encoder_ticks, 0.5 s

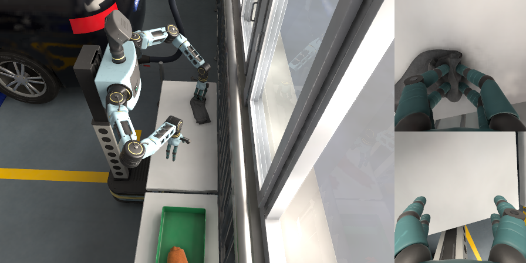R joints 78 71 -103 131 -110 74 -6, 335 -237 123, 0 0 -100, -35 -94 0, 112, tips 18 -66 131, 19 66 131, -19 66 131, -19 -66 131. L joints 75 51 -111 82 94 -56 -90, 464 286 20, -7 -12 -99, 48 87 -14, 10, tips 19 0 131, 19 -26 130, -19 -25 131, -19 3 131. Torso joints 728. Base. Camera 459 -1157 1462, 0 62 -79, 100 3 2
2932,2855,873,3544,798,2894,1979,112,18,-66,131,19,66,131,-19,66,131,-19,-66,131,2906,2627,782,2980,3117,1406,1026,10,19,0,131,19,-26,130,-19,-25,131,-19,3,131,728,0,0,2048

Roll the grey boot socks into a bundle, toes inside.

2931,2856,873,3544,797,2893,1980,112,19,-67,132,19,66,131,-19,66,131,-19,-66,131,3015,2555,701,3159,2865,1276,1539,0,19,-15,122,19,-2,122,-19,0,122,-19,-19,117,729,0,0,2048
